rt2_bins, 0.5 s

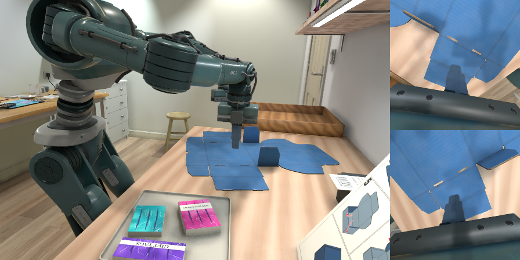R 474 -143 89, 1 7 -100, 97 -26 -1, 0. L 483 168 90, 2 -8 -100, -97 -26 0, 0. Base. Camera 333 -884 345, 2 96 -28, 100 -2 2

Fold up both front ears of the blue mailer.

0 57 112 101 107 129 128 255 53 159 101 149 128 128 255 128 128 128
